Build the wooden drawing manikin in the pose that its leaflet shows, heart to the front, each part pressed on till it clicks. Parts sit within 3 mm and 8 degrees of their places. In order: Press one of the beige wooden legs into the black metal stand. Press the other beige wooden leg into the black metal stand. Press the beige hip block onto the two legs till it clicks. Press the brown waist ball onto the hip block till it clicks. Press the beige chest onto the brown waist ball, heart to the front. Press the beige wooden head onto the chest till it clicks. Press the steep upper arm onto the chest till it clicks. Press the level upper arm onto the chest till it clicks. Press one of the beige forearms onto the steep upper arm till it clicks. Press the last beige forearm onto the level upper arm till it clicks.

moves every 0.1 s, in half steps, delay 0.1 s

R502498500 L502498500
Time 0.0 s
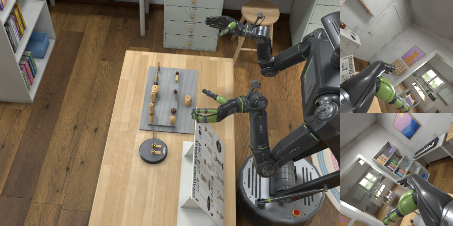C552 R555805611408495460460500592096t515488623i521606624m504606625r487607622l472604602e636877621 L533789488406497535535509593096t515512623i521394624m504394625r487393622l472396602e606861466

R502492500 L502492500
R502478500e498480500 L504478500e498480500
R502462500e500464500 L504460500e500464500
R504452500e500456500 L504450500e500456502
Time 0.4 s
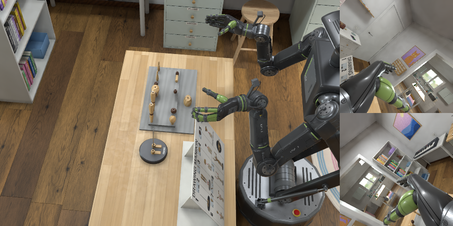C552 R555801610409496460460500592096t515488623i521606624m504606625r487607622l472604602e635875621 L533786488406497535535509593096t515512623i521394624m504394625r487393622l472396602e605859466

R504456500e500458500 L502454502e500458502
R504462502e504462500 L502462502e504462498
R502476502e508476501 L504476500e506476499
hold
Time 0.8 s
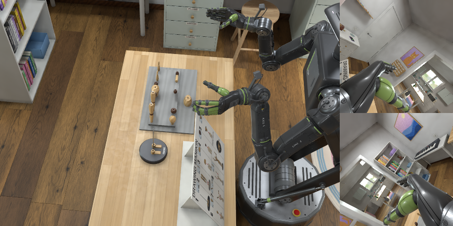C552 R555793611409496460460500592096t515488623i521606624m504606625r487607622l472604602e635866621 L533777488406497535535509593096t515512623i521394624m504394625r487393622l472396602e605850466

hold
hold
hold
hold
B501503503
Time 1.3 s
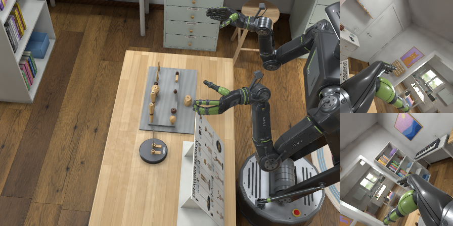C552 R555792611408496460460500592096t515488623i521606624m504606625r487607622l472604602e636865621 L533777488406497535535509593096t515512623i521394624m504394625r487393622l472396602e606849466

B504512511
B509524522
B513536533
B516545543
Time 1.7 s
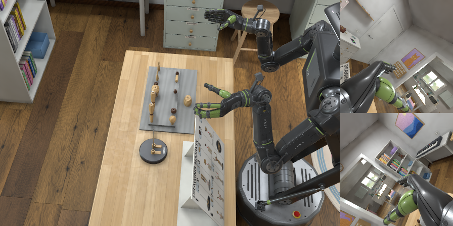C552 R551792604410495457457500590096t515488623i521606624m504606625r487607622l472604602e631865615 L533776480405497532531510594096t515512623i521394624m504394625r487393622l472396602e606849459

B519552549
R505496497 B520556552
B519557552
B518554550
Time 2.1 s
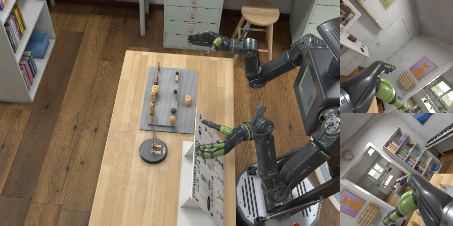C552 R532793561417496444444500583096t515488623i521606624m504606625r487607622l472604602e611865586 L532777436402498518518509598096t515512623i521394624m504394625r487393622l472396602e609849428

B516547545
B513539537
B510528526
L501494513 B506516515
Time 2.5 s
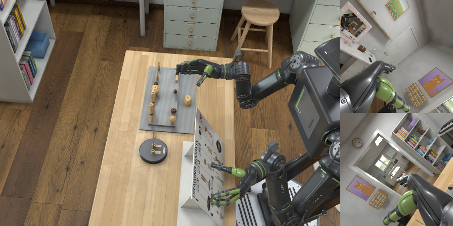C552 R523792519425496434434500575096t515488623i521606624m504606625r487607622l472604602e597865556 L540777396400497504504509600096t515512623i521394624m504394625r487393622l472396602e616849399

hold
hold
hold
hold
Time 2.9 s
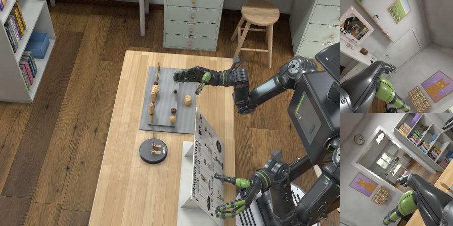C552 R522792513427495432432500573096t515488623i521606624m504606625r487607622l472604602e595865550 L542776391400497502502510600096t515512623i521394624m504394625r487393622l472396602e617849394

hold
hold
hold
hold
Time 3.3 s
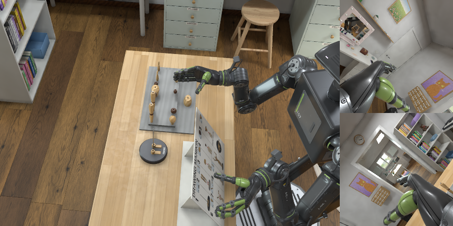C552 R521792513427496432432500573096t515488623i521606624m504606625r487607622l472604602e595865550 L542777390400497502502509600096t515512623i521394624m504394625r487393622l472396602e618849394

hold
E493500
L502498501 E472499
E440498
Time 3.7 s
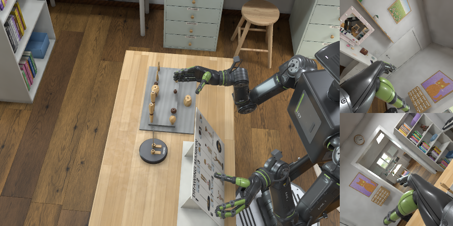C552 R521792513427495432432500573096t515488623i521606624m504606625r487607622l472604602e595865550 L542777390400497502502509600096t515512623i521394624m504394625r487393622l472396602e618849394

E408497
E387497
E382496
E396497
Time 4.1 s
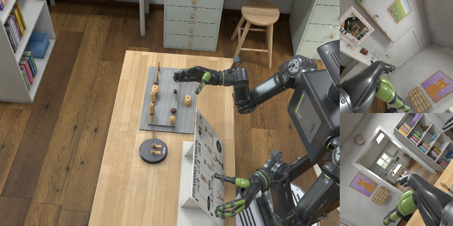C552 R521792513427496432432500573096t515488623i521606624m504606625r487607622l472604602e595865550 L542777390400497502502509600096t515512623i521394624m504394625r487393622l472396602e618849394

E426498
hold
hold
hold
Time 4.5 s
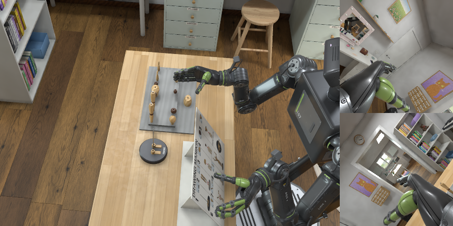C552 R521792513427496432432500573096t515488623i521606624m504606625r487607622l472604602e595865550 L542777390400497502502509600096t515512623i521394624m504394625r487393622l472396602e618849394

hold
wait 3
Rm500499500
Ri498500500m500485500r500492501l500499501
Ri496500500m500453485r500462496l502480507
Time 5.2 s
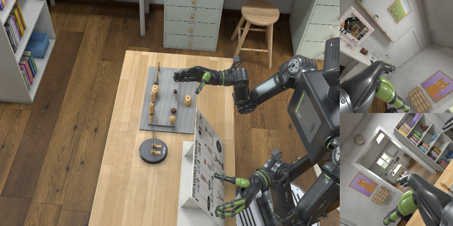C552 R521792513427496432432500573096t515488623i521606624m504606625r487607622l472604602e595865550 L542777390400497502502509600096t515512623i521394624m504394625r487393622l472396602e618849394

Ri495500500m501445465r502438471l505448498
Rm502460454r502448450l507438471
Ri498500500m502484465r503476452l505461452
Rl502488463
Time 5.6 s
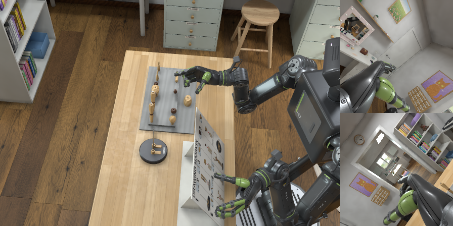C552 R521792513427496432432500573073t515488623i516604624m505548591r489544593l477550599e595865550 L542777390400497502502509600096t515512623i521394624m504394625r487393622l472396602e618849394

Rl500501484
Rr500500498
R497506509502498499500t500511501i500489501l500500498
R487522525508494498500
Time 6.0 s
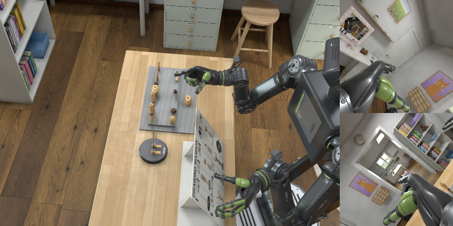C552 R521792513427496432432500573072t515488623i515606624m506544574r490540567l479539561e595865550 L542777390400497502502509600096t515512623i521394624m504394625r487393622l472396602e618849394

R474540546515488495500t500514501i500486501
R466552559521482493500t500512500i500487500
R463554564522478491500t500513500i500487500
R465552563524476490500t500502500i500499500e529464619
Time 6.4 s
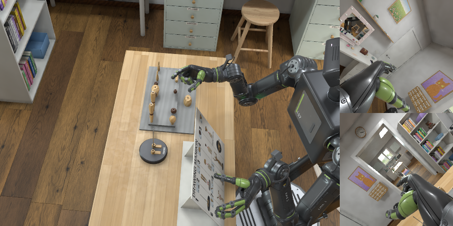C552 R516801521433506426425495566047t515504625i515588625m506544574r490540567l478539560e599865565 L542777390400497502502509600096t515512623i521394624m504394625r487393622l472396602e618849394

R466550559525476492500t500514499i500487499m500500498r500500498l501501498e527454613
R468546552525476492500t500504500i500497500m499500500r500500499l501500500
R469544549527478492500t500503500m500500501
R471542547526478490500t500498500m500500501r500500501
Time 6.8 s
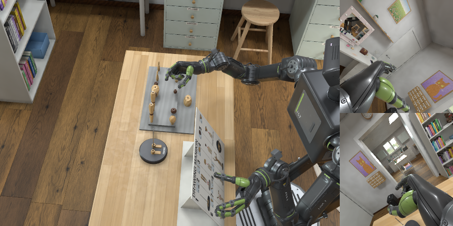C552 R508813533449524418414489550029t515516624i515576625m506544573r490540565l479539559e604856589 L542777390400497502502509600096t515512623i521394624m504394625r487393622l472396602e618849394

R471542547526476490500
R471542547525476492500
R470542545525478492500
R469542543526478490500
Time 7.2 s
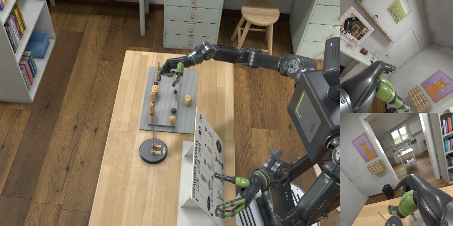C552 R502824544466543417406487532033t515514624i515579625m506544574r490540566l479539560e604842602 L542777390400497502502509600096t515512623i521394624m504394625r487393622l472396602e618849394

R470542545526478490500
R470542545527478492500
R469544543527476492500
R468546546527476492500
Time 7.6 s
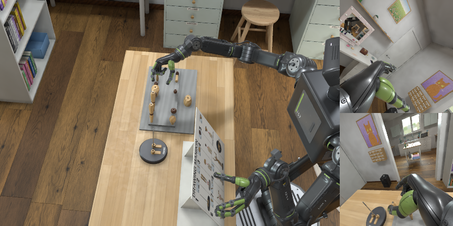C552 R495835554483561422401490513033t515514624i515579625m506544574r490540566l479539560e597836601 L541777391400497502502509600096t515512623i521394624m504394625r487393622l472396602e618849394

R469550547525478492500
R467550548525480492500
R469554543525480492500
R477566528521482493500
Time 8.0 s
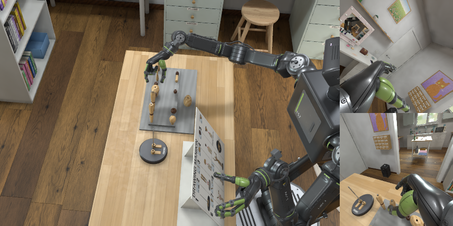C552 R487847565500574433400495494033t515514624i515579625m506544574r490540566l479539560e585829593 L541777391400497502502509600096t515512623i521394624m504394625r487393622l472396602e618849394

R488572514517486495500
R496564501
R503546495
R505524496
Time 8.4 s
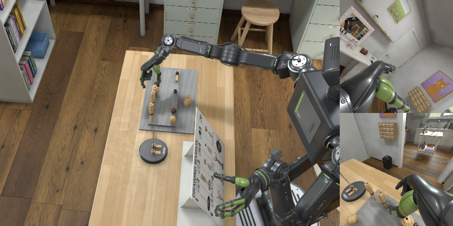C552 R484862569510581442401500483033t515514624i515579625m506544574r490540566l479539560e575823583 L541777390400497502502509600096t515512623i521394624m504394625r487393622l472396602e618849394

hold
hold
R505496496502500499500
hold
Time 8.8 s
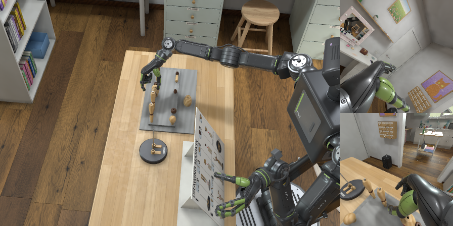C552 R484865569509581443401500484033t515514624i515579625m506544574r490540566l479539560e575824582 L542777391400497502502509600096t515512623i521394624m504394625r487393622l472396602e618849394

R504496499
hold
hold
hold
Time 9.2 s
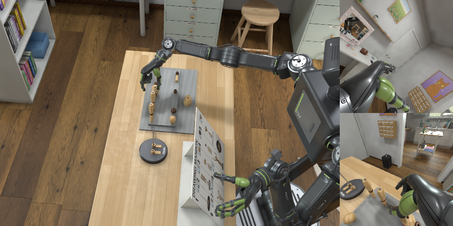C552 R484865569510582443401501484033t515514624i515579625m506544574r490540566l479539560e575824582 L541777391400497502502509600096t515512623i521394624m504394625r487393622l472396602e618849394

hold
R505494496
R506492494
R507494496
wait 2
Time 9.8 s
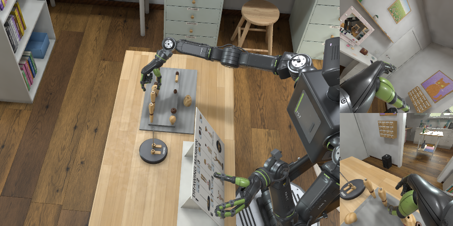C552 R484865569510582443401501484033t515514624i515579625m506544574r490540566l479539560e576825583 L541777390400497502502509600096t515512623i521394624m504394625r487393622l472396602e618849394

R507520483t500503500i500498500
R509544470t500512500i500488500
R510554465499500503500t500512500
R508546466499500503500t500506499i500495499l500500499
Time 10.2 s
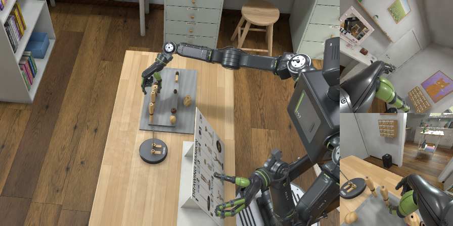C552 R485870566510582443401501484027t515518624i515576625m506544574r490540566l479539560e577829583 L542777391400497502502509600096t515512623i521394624m504394625r487393622l472396602e618849394

R509540470t501520495i502481495m500500498r500500498l500500498
R508532472t500503499i500495499m500500499r500500499l500501500
R507520483t501517495i502481494m500500498r500500498l500501499
Rt502520493i503480492m500500497r500500497l501500497
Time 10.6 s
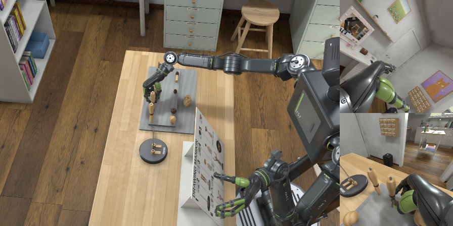C552 R486879559509582443401500484002t516534622i516559623m506544573r490540565l479539559e580835581 L541777390400497502502509600096t515512623i521394624m504394625r487393622l472396602e618849394

Rt501513496i502487496l501500497
Rt501505499i501496499m500500497r500500497
Rt501493502i499508503m500500497r500500497l500500498
Ri499507502m500500497l500500498
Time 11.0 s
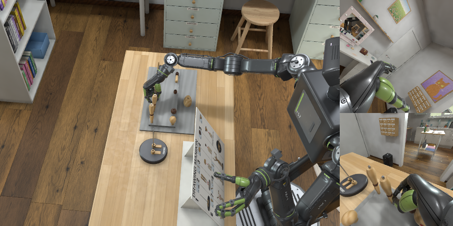C552 R486880559509582443401499484000t515540621i517552621m506544570r490540562l479539556e580836581 L542776391400497502502510600096t515512623i521394624m504394625r487393622l472396602e618849394

R503498495t501498502i499502502m500500497r500501497l500500498
Rt501503500i500497500r500501499l500501499
Rt501502500i500498500r499502499
Rt501503499i501497499r499501500
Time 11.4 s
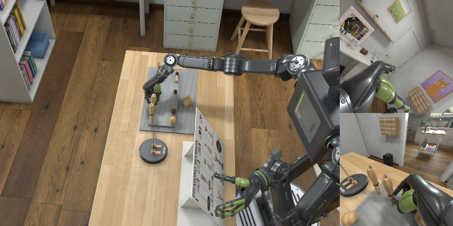C552 R486880559509582443401500484001t515534623i516557624m506544566r491541559l479540554e580836581 L541777390400497502502509600096t515512623i521394624m504394625r487393622l472396602e618849394

Rt501503500i500497500
Ri500498500
Rl500501499
Rt501504499i501497499r500501499
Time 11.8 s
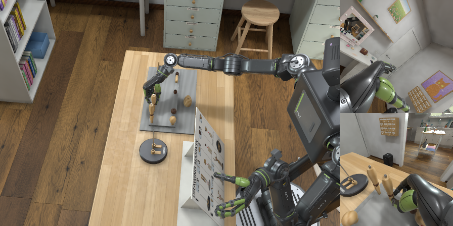C552 R486880559509581443401500484001t515535623i516557624m506544566r490542559l479540554e580836581 L542777391400497502502509600096t515512623i521394624m504394625r487393622l472396602e618849394

Rt501505499i501496499
hold
Rt500503499i500497499
Rt500501500i500499500
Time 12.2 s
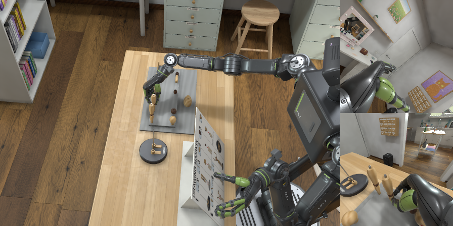C552 R486880559509582443401500484000t515535624i517557625m506544566r490542558l478541553e580836581 L541777391400497502502509600096t515512623i521394624m504394625r487393622l472396602e618849394

Rt500498500i500502500
Rt501496500i500504500
Rt500494500i499506500r500500501
Rt501488500i499512500m500500502r500498503l500500502
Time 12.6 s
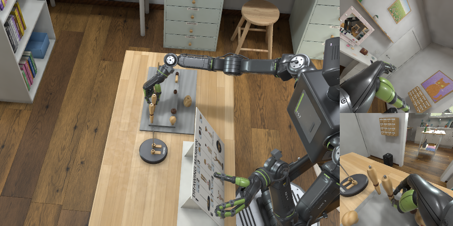C552 R486880559509581443401500484004t515532624i516559624m506544566r490542558l478541553e580836581 L541777390400497502502509600096t515512623i521394624m504394625r487393622l472396602e618849394

Rt501488501i499510501r500498504l501498505
Rt500494501i499507501m500498504r500500502
Rm500498504r500500502l500500502
Ri500501500m500500506r500500502l500500502
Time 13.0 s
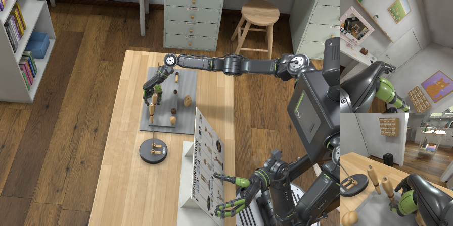C552 R486880559509582443401500484020t515521625i515570625m506542569r490541562l479539557e580836581 L542777390400497502502509600096t515512623i521394624m504394625r487393622l472396602e618849394

hold
Rr500500502
Rm500501501r500500502
Rr500500502
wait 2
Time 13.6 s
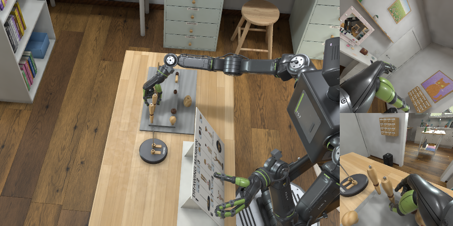C552 R486880559509582443401500484021t515522625i515571625m507543574r490541566l478540559e580836581 L541777390400497502502509600096t515512623i521394624m504394625r487393622l472396602e618849394

Rt500503500i500499500
R505496496503500501500t500504499i500498499
R506496494505500503500t501508498i501493498m500500498r500500499l500500499
R506496494506500505500t500502500i500499500m499500500r500499500l500500501
R506496494506498505500t500505499i500496500m500500499r500500499l501500500
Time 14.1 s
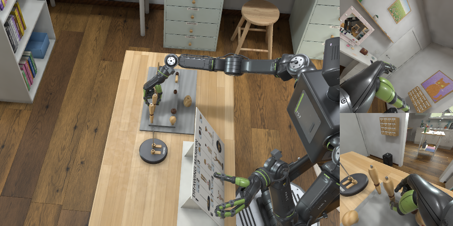C552 R487880558508583445401499483013t515528623i516567624m506543573r490541565l478540559e581837582 L541777390400497502502509600096t515512623i521394624m504394625r487393622l472396602e618849394

R506496494506498505500t501509498i501492499m500500497r500500497l501500497
R506496492506500505500t500499501i499499501m500500501r500500501l500499500
R506496492506500505500t500501500i500499500m500500501r500500501l500500501
R506496494505498503500t499494502i499504501m500500502r500500502l500500502
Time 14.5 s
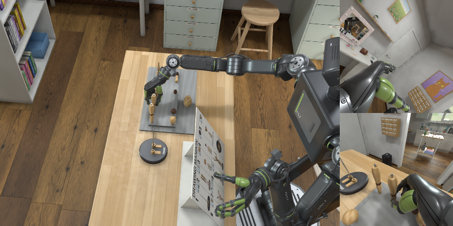C552 R487880557506586449402496483008t516531624i516564625m506543573r490540565l479539558e583839583 L541777390400497502502509600096t515512623i521394624m504394625r487393622l472396602e618849394

R505496496m500500501
R504498499503500501500
Rt500499500
hold
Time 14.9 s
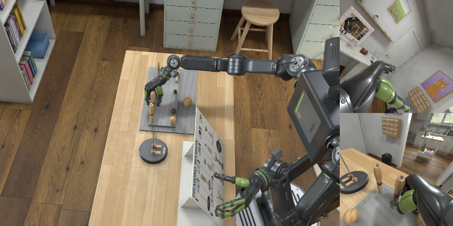C552 R488880557505587451402495482014t515527625i515567625m506543574r490540566l479539559e584839584 L541777390400497502502509600096t515512623i521394624m504394625r487393622l472396602e618849394

hold
hold
R502496499
hold
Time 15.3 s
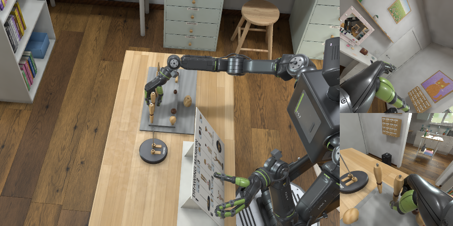C552 R488880557505587451402495482014t515527625i515567626m506543574r490540566l479539559e584839584 L542777390400497502502509600096t515512623i521394624m504394625r487393622l472396602e618849394

R502496499
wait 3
Rt500506500i500495500
hold
Rt500506500i500494500
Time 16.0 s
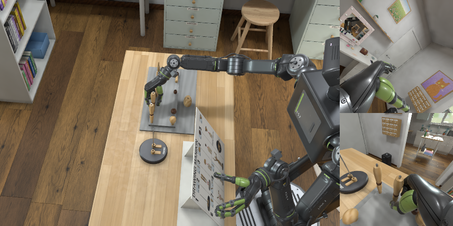C552 R488880557505587451402495482012t515528625i515566626m506543574r490540566l479539559e584839584 L541777390400497502502509600096t515512623i521394624m504394625r487393622l472396602e618849394

Rt500506500i500494500
Rt500501500i500498500
Rt500505498i501495498m500500499r500500499l500500499
Rt500507497i501493497m500500497r500500497l500500497
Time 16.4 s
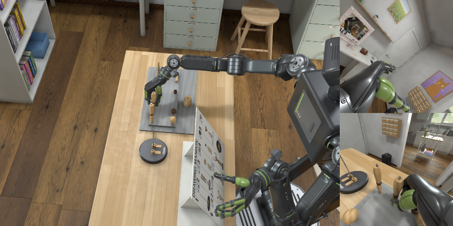C552 R488880557505587451402495482005t515533625i515562626m506543574r490540566l479539559e584839584 L542777390400497502502509600096t515512623i521394624m504394625r487393622l472396602e618849394

Rt501509498i501492498l501500497
Rt501508498m500500497r500500497
Rm500500497r500500497l501501498
Rt501508498i501492498m500500497l500500498
